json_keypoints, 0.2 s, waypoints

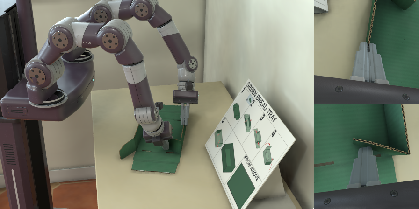R 454 -125 35, 22 51 -83, 97 -1 25, 0. L 511 9 57, 0 -52 -85, -100 1 -1, 2. Base. Camera 635 -1638 980, -12 88 -46, 99 13 -1
{"right": {"points": [427.0, -185.5, 134.8, 444.1, -124.6, 32.4, 463.4, -124.8, 37.4]}, "left": {"points": [510.4, 71.4, 159.2, 499.6, 9.1, 56.6, 521.4, 8.9, 56.8]}, "base": [0.0, 0.0, 0.000]}

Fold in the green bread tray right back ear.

{"right": {"points": [446.5, -155.8, 129.3, 461.1, -95.1, 26.3, 480.1, -92.8, 32.3]}, "left": {"points": [508.7, 69.5, 150.6, 499.2, 7.6, 47.8, 519.2, 7.6, 47.9]}}
